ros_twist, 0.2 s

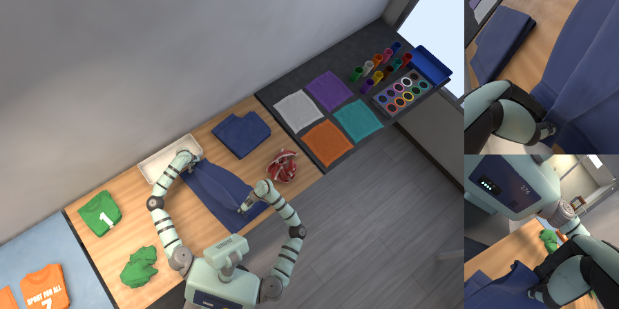R 468 13 941, -23 18 -96, -80 53 29, 0, tips 9 25 104, 17 36 103, 3 39 106. L 666 362 857, -23 17 -96, -80 53 29, 1, tips 14 -33 104, 17 -48 105, 4 -46 105. Base. Camera 39 33 2662, 39 7 -92, 29 -95 5

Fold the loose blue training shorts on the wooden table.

right_twist: {linear: {x: -0.094, y: 0.063, z: 0.073}, angular: {x: 0.01, y: 0.01, z: -0.04}}
right_gripper: {position: 0.000}
right_thumb: {thumb_x: 0.000, thumb_y: 0.000, thumb_z: 0.000}
right_index: {index_x: 0.000, index_y: 0.000, index_z: 0.000}
right_middle: {middle_x: 0.000, middle_y: 0.000, middle_z: 0.000}
left_twist: {linear: {x: -0.034, y: 0.026, z: 0.033}, angular: {x: 0.00, y: -0.01, z: -0.05}}
left_gripper: {position: 0.000}
left_thumb: {thumb_x: 0.000, thumb_y: 0.000, thumb_z: 0.000}
left_index: {index_x: 0.000, index_y: 0.000, index_z: 0.000}
left_middle: {middle_x: 0.000, middle_y: 0.000, middle_z: 0.000}
cmd_vel: {linear: {x: 0.000, y: 0.000}, angular: {z: 0.00}}
